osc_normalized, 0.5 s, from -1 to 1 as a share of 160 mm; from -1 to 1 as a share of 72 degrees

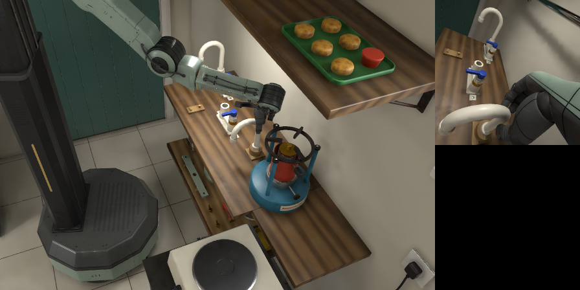R 694 -143 920, 0 0 -100, 27 96 0, 33, tips 20 30 148, 31 83 149, 8 83 149, -13 48 79. Base. Camera 396 -1163 1899, 10 68 -72, 99 -9 5

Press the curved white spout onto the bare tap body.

[-0.001, 0.001, -0.119, 0.000, 0.000, 0.000, 0.37, 0.000, 0.004, -0.004, -0.001, -0.006, 0.005, 0.000, -0.004, 0.005, 0.000, -0.001, -0.002, 0.000, 0.000, 0.000]
